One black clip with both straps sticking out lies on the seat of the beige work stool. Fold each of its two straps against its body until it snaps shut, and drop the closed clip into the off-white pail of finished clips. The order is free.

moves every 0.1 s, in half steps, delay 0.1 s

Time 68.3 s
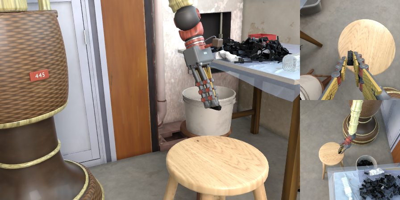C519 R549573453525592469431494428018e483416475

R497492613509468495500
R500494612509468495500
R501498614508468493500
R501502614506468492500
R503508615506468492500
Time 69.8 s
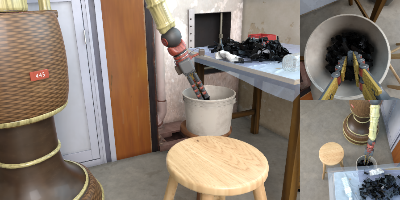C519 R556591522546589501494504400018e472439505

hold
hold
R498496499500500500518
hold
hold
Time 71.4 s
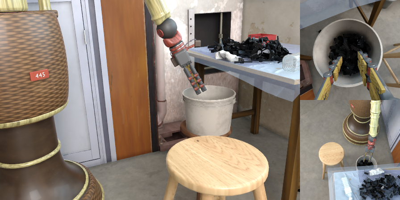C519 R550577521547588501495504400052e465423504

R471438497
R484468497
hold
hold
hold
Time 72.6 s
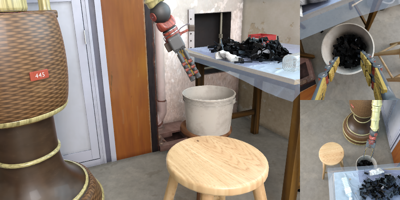C519 R546566521546589501494504400060e462415504

hold
hold
hold
hold
hold
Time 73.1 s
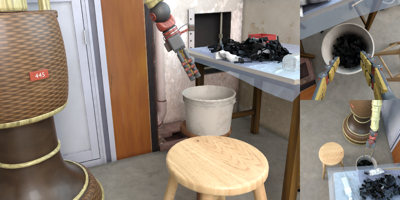C519 R545566521546589501494504400060e462414504

hold
hold
hold
hold
hold
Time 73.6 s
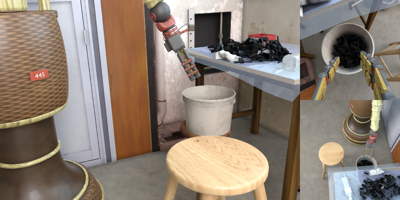C519 R545566521546589501494504400060e462414504

done
